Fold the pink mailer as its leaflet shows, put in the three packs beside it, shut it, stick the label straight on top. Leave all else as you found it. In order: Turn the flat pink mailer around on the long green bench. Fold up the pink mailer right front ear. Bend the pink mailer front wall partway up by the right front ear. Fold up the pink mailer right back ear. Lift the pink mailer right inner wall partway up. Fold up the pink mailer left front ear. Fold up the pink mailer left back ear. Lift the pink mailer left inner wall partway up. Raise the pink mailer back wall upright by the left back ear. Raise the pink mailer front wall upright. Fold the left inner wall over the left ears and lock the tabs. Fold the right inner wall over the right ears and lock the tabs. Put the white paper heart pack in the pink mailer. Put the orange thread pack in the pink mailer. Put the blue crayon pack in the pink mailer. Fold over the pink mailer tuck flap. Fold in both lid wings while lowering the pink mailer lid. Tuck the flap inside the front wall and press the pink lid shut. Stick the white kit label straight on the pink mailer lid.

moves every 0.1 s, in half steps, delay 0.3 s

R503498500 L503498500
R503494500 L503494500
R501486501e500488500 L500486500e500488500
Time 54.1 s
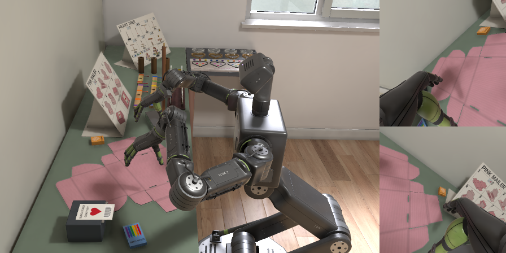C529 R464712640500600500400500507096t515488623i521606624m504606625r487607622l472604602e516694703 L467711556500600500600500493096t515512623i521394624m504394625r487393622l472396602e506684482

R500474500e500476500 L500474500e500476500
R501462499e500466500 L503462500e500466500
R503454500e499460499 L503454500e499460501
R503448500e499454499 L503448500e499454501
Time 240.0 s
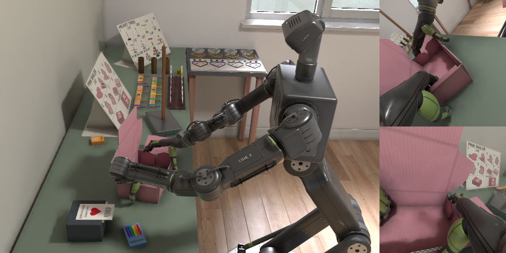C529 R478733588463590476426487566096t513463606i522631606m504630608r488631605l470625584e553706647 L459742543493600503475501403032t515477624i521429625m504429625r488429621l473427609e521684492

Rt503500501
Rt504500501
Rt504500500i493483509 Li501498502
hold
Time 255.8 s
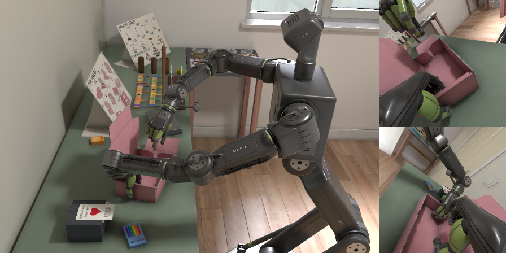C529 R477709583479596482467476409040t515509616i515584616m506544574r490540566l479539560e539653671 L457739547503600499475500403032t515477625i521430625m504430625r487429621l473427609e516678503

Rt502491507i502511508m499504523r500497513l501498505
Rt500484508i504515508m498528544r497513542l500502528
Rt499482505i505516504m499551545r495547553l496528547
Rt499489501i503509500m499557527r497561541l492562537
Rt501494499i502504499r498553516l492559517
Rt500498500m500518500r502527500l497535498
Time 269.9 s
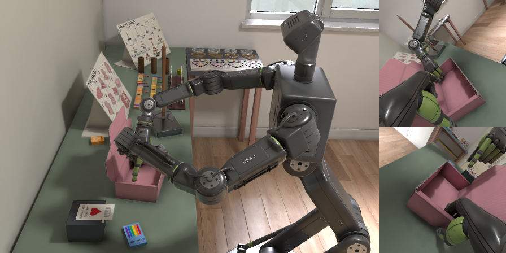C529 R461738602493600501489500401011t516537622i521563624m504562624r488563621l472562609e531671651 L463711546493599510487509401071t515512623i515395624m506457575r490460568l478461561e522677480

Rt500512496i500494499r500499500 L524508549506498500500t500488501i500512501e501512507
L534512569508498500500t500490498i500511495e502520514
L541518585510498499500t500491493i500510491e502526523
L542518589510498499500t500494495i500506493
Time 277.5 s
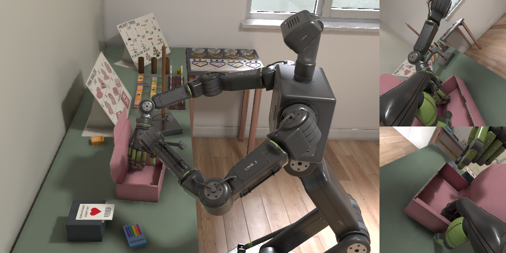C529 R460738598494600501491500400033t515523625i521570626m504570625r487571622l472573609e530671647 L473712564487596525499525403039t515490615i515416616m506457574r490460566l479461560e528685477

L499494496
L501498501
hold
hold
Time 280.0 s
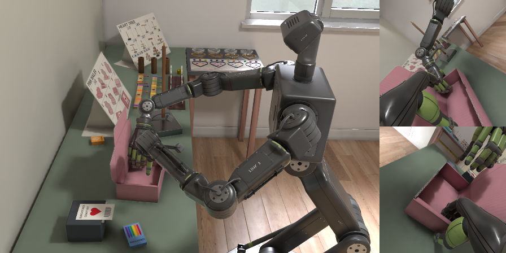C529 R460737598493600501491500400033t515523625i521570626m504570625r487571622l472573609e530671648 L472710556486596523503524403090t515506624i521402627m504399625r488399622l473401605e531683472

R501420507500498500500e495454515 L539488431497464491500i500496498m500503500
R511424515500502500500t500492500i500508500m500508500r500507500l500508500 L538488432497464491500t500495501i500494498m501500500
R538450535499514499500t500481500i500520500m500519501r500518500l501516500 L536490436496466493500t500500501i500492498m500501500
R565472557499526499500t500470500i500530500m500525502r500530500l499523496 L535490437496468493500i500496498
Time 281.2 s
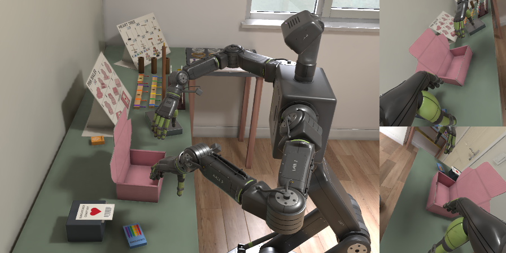C529 R489712624494600500456497410096t515488623i521606624m504606626r488606622l472604602e560652690 L493704514490599509571513431075t515495626i521405627m504405625r488402622l473406607e567659438

R583482568497530497500 Lt500501500
R583482568497530497500
R581482566497532497500
R581482566499532499500
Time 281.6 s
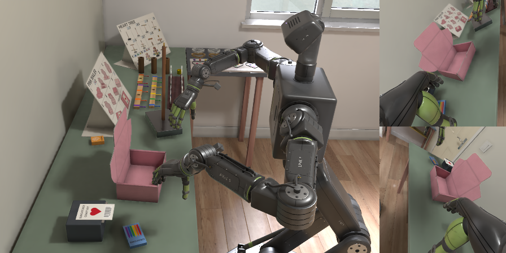C529 R507709638495600500436497423096t515488623i521606624m504606626r488606622l472603603e584650700 L495704511492599508574511434086t515504624i521403626m504403625r488402622l473405607e569656437

R583482568499532499500
R580482565499530496500
R563486553499524496500
R544490538499518499500e570506481 Le500498500
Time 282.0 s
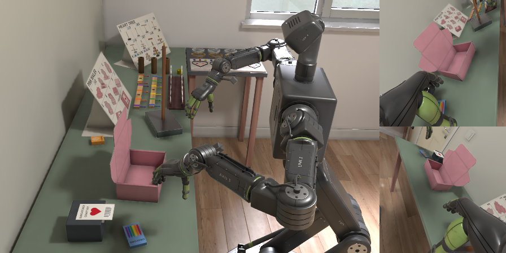C529 R525706653496600499419496441096t515488623i521606624m504606626r488606622l472603603e612649701 L495704511492599508574511434086t515504624i521403626m504403625r488402622l473405607e569657437

R523494519
hold
hold
hold
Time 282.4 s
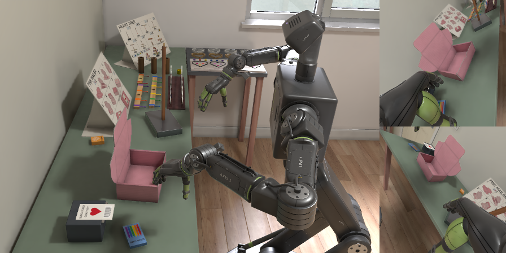C529 R535703661496600498412496453096t515488623i521606624m504606626r488606622l472603603e628650697 L495704511492599508574511434086t515504624i521403626m504403625r488402622l473405607e569656437

hold
hold
R499500501 L499498499
hold
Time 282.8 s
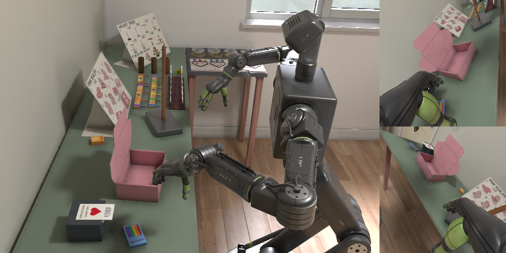C529 R535703661497600499412497453096t515488623i521606624m504606626r488606622l472603603e628650697 L495704511492599508574511434086t515504624i521403626m504403625r488402622l473405607e569656437

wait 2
B500498500
B502494501
B505486502
B507478504
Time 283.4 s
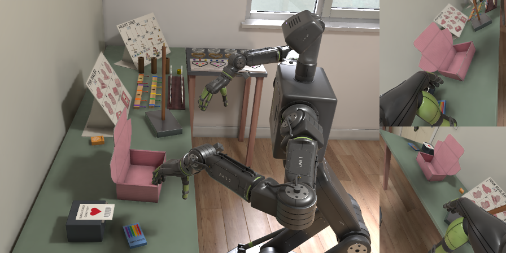C529 R535703661497600499412497453096t515488623i521606624m504606626r488606622l472603603e628650698 L495704511492599508574511434086t515504624i521403626m504403625r488402622l473405607e569656437

B509471505
L498498507 B512465506
B514459506
B516453507
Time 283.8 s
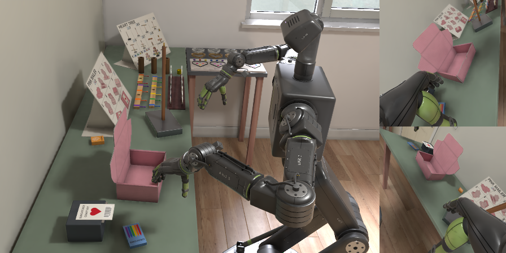C529 R533703667497600499412497452096t515488623i521606624m504606626r488606622l472603603e625650707 L494704517492599508575512434086t515504624i521403626m504403625r488402622l473405607e568657446

B517448508
B519443510
B520440510
B521437510
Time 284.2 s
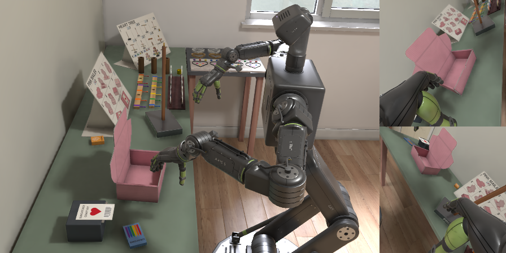C529 R527703685497600499413497450096t515488623i521606624m504606626r488606622l472603603e617650727 L491704534492599508576512436086t515504624i521403626m504403625r488402622l473405607e566656465

B522435510
B523433511
B523433511
B523433511
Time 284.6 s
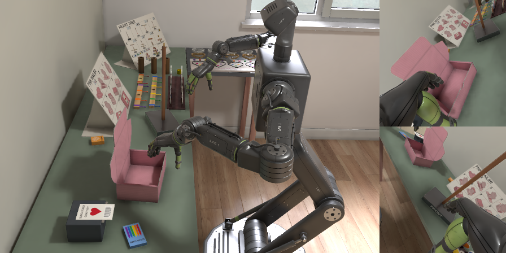C529 R516703714497600498415497447096t515488623i521606624m504606626r488606622l472603603e606650756 L485704561491599508578511439086t515504624i521403626m504403625r488402622l473405607e564656492

B522434511
B521436511
B521439510
R500498497 B520443509
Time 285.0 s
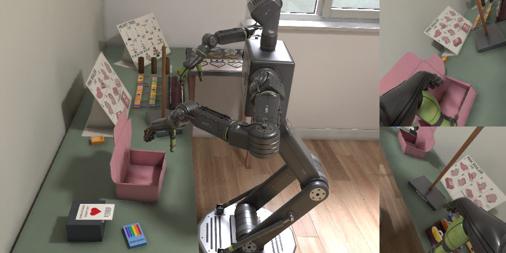C529 R506703737497600498417497445096t515488623i521606624m504606626r488606622l472603603e593650786 L480704584491599507580511441086t515504624i521403626m504403625r488402622l473405607e560656521

B518447508
B516452508
B514457507
B512463506
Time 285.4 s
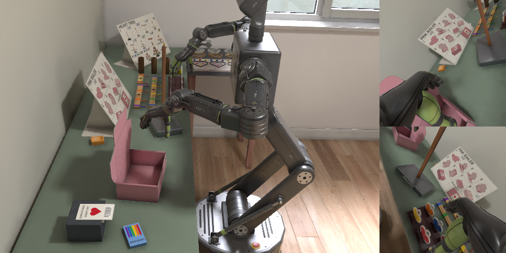C529 R495704762497600498418496442096t515488623i521606624m504606626r488606622l472603603e581650811 L473704608491599507582511443086t515504624i521403626m504403625r488402622l473405607e555656545

B510469505
B508476504
B505484503
B503492501
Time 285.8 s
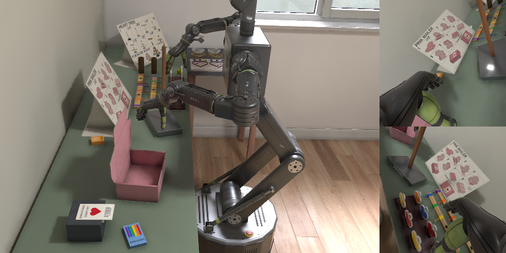C529 R487704779497600498420497440096t515488623i521606624m504606626r488606622l472603603e573650828 L468704625491599506583511445086t515504624i521403626m504403625r488402622l473405607e552656562

hold
hold
hold
hold
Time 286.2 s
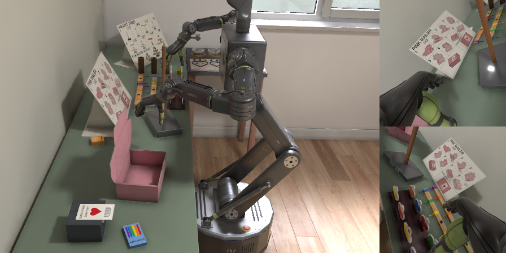C529 R484704783497600498420497440096t515488623i521606624m504606626r488606622l472603603e571650832 L467704629491599506583511445086t515504624i521403626m504403625r488402622l473405607e551656566

hold
hold
hold
hold
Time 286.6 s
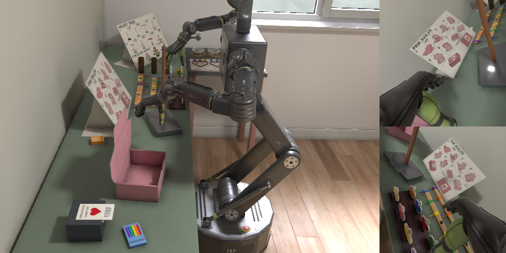C529 R485703782497600498420497440096t515488623i521606624m504606626r488606622l472603603e571650832 L467704628491599507583511445086t515504624i521403626m504403625r488402622l473405607e551656566

R476504495500504500500 L479504504501492499500
R448510494500506500500 L453510508503482497500
R418516492500508500500 L427518513504472496500
R400520490500512500500 L413522515504466496500
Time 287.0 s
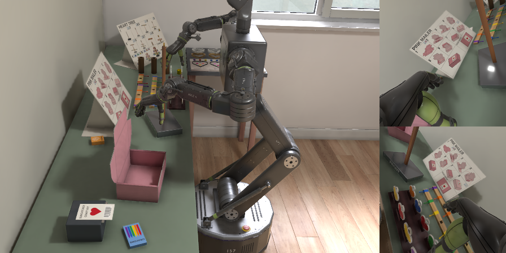C529 R483704782497600498419496441096t515488623i521606624m504606626r488606622l472603603e569650833 L466704629491599507584511447086t515504624i521403626m504403625r488402622l473405607e549658566

R394522487500514500500 L406522517504462496500
R396520488500514500500 L406522517504462496500
R396518488501514501500 L407522518504462496500
R396518488501514501500e398502472 L410522518504462496500
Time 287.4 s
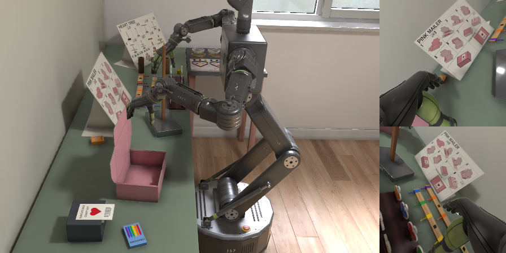C529 R466708781498600498416497447096t515488623i521606624m504606626r488606622l472603603e548649833 L451708632493599508593510465086t515504624i521403626m504403625r488402622l473405607e534673573

R396520488501514501500e406500467 L410522518506462497500
R396518488501514501500 L409522517504462496500
R397520489501514501500 L409522517504462496500
R397520489501514501500 L412520517503464497500
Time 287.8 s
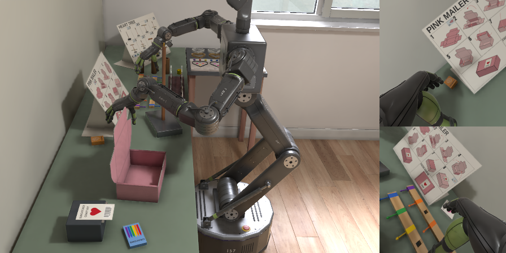C529 R443712779498600499411498455096t515488623i521606624m504606626r488606622l472603603e526650828 L430714636494599510600506493086t515504624i521403626m504403625r488402622l473405607e517682587

R396518488501514501500 L430518513503470497500
R400518487501512501500e420514432 L450510508503478500500
R420514490500510503500e436514440 L474504502501488501500
R444508492500508503500e456512453
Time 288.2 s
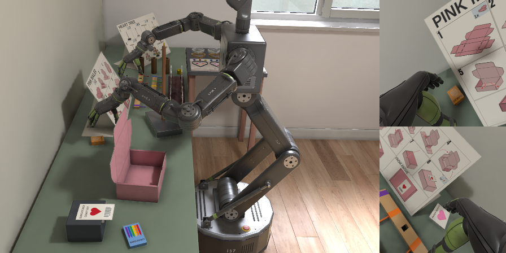C529 R420717777499600499406498465096t515488623i521606624m504606626r488606622l472603603e507653816 L411719640495599512598502520086t515504624i521403626m504403625r488402622l473405607e502684603

R473504498
R493496498
L503498500
hold
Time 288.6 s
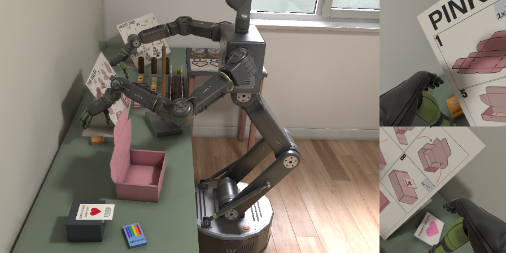C529 R404721775498600499404498471096t515488623i521606624m504606626r488606622l472603603e497655807 L406720641494599513596502527086t515504624i521403626m504403625r488402622l473405607e500684606

hold
hold
R501496499
hold
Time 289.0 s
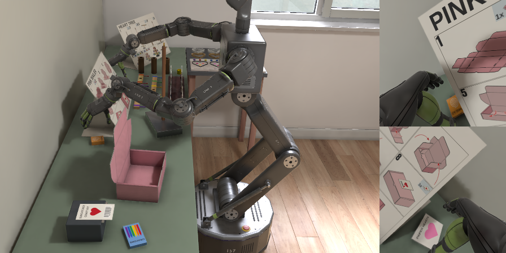C529 R404721775498600499404498471096t515488623i521606624m504606626r488606622l472603603e497655807 L406720641494599513596502527086t515504624i521403626m504403625r488402622l473405607e500684606

hold
R500516500 L500518500t500494500i500504500m500505500r500505500l499502501
R499538501500498500500 L497540503500498500500
R497558503 L497560503i500504500m500505500
R496566504500498500500 L497566503t500497500i500504500m500504500r500504500e501518516
R499564501 L499562501t500496500i500501500m500501500
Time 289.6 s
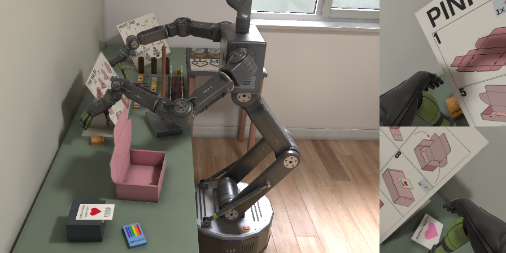C529 R403725776498600499404498471096t515488623i521606624m504606626r488606622l472603603e497658806 L405724641494599513596502528078t515499624i521406626m504406625r488405622l472407608e500686607

R501552499500500500500 L500552500t500499500i500502500m500502500
R503534497 L503536500
R503520500 L504520499m500501500
R503508500 L503508500
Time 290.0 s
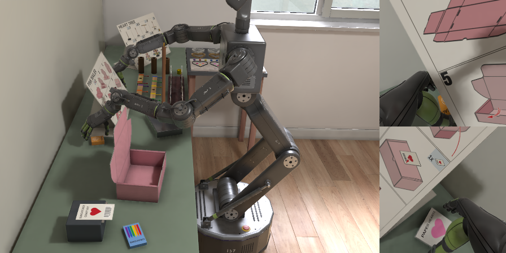C529 R402738776498600499405498470096t515488623i521606624m504606626r488606622l472603603e495665802 L405738642494599513596502528071t515496624i521409626m504409625r488409622l472407608e501690610

hold
hold
Rt500510501i500495501m500494500r500494500l500495503 Lt500494500i500505500m500506500r499506500l500505501
Rt500516501i500488501m500488500r500488500l500490505 Lt500488500i500511500m500512500r499512500l500512501
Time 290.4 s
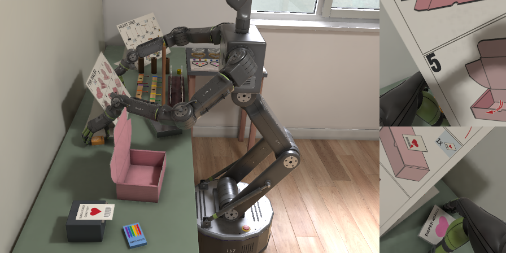C529 R402741776498600499405498470096t515488623i521606624m504606625r488606622l472603603e495667801 L405741642494599513596502528071t515496624i521409626m504410625r488409622l472407608e502691611

Ri500486501l500490505 Lt500488500i500511500m500512500r500512500l500512501
Rt500506500i500489500m500488500r499489500l500496502 Lt500489500i500511500m500512500r500512500l500508499
Rt500501500i500501500m500495500r499500500l500497501 Lt500501500i500499500m500500499r500505500l500503499
Rt500506500i500498500m501500500r499500500 Lt500495500i500500499m500500499r500501500
Rt500512501i500496501m500501500r501500500 Lt500488498i500502499r500501500
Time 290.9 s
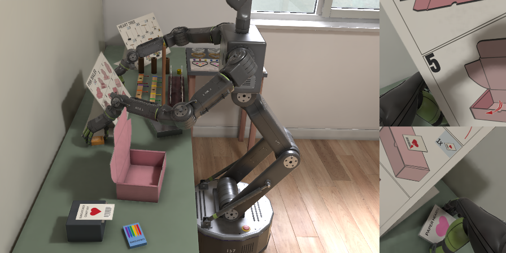C529 R402741776498600499405498470081t515500624i521595625m504596625r488596622l472593608e495667801 L405741642494599513596502528053t515488624i521419626m504420626r487420622l472420610e502691611

Rt500517501i500492501m500499500r500499500 Lt500486499i500505500m500502500r500502499
Rt500518501i500492501m500497500r500498500 L501498499t500489499m500504500
Lt499488499i500509500m500507500l500502500
Ri500491501 Lm500506499
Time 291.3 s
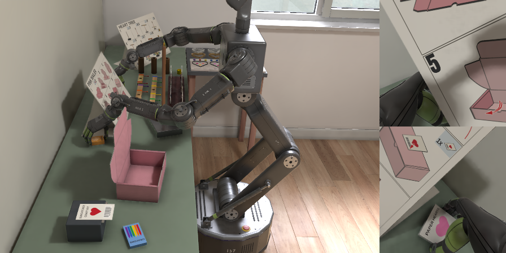C529 R402741776498600499405498470081t515500624i521595625m504596625r488595622l472591608e495667801 L405741642494599513596502528052t516486624i521419625m504420625r487421622l473422609e502691611

R501500499t500516500 Li500508499r501503500
Lt499486498i500507499
hold
R501498499 L501496499
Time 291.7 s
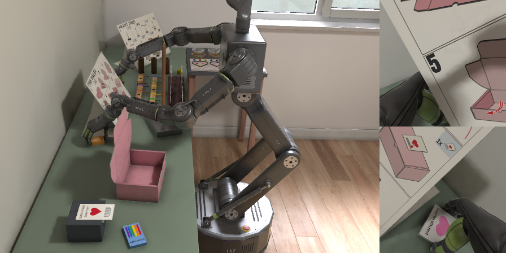C529 R402741776499600499405498470080t515501624i521595625m504596625r487595621l472591608e495667800 L405741642494599513596502528051t516487625i521421626m504421625r487422621l472424609e502691611

R501490499 L501488499
R501478499 L501476499
R503460500e501474510 L503460500
R504444499 L504446499
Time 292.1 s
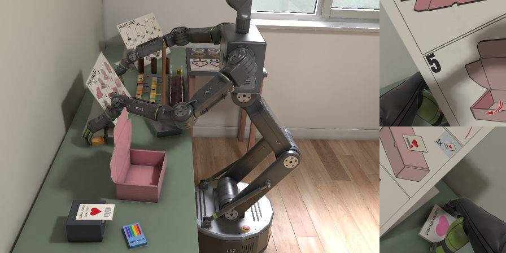C529 R402741776499600500405499470080t515501624i521595625m504596625r487595621l472591608e495667800 L405740642494599513596502528050t516487624i521421625m504422625r488422622l472424609e501691611

R501432499 L504436499
R501428499 L501428499
R501422499 L501422499
R503420500 L503420500e485464492
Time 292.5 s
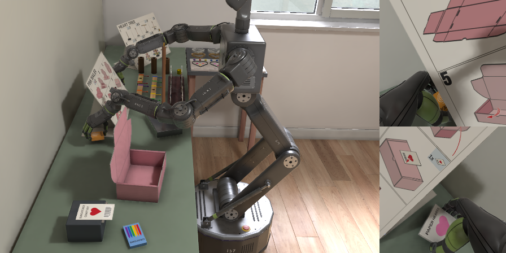C529 R402732776498600499405498470080t515501624i521595625m504596625r487595621l472591608e496661804 L405732642494599512596502528050t516487624i521421625m504422625r488422622l472424609e501688608

R501430499 L503432500
R501446499 L501448499
R503470497 L501472499
hold
